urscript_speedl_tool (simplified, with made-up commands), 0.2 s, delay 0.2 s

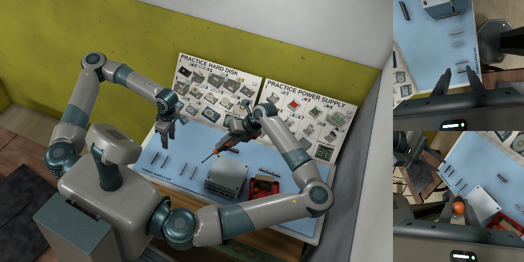R 149 1239 919, -50 86 6, 85 48 24, 29. L -71 1336 1014, 1 100 0, -44 0 -90, 48. Base. Camera 1496, 3 78 63, 100 -4 0

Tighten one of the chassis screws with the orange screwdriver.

right: speedl(in_tool([-0.082, 0.012, -0.027, -0.25, -0.32, -0.86]), a=5)
right: rq_move(255)
left: speedl(in_tool([0.000, 0.000, 0.000, 0.00, 0.00, 0.00]), a=5)
left: rq_move(160)
set_base([0.000, 0.000, 0.00])
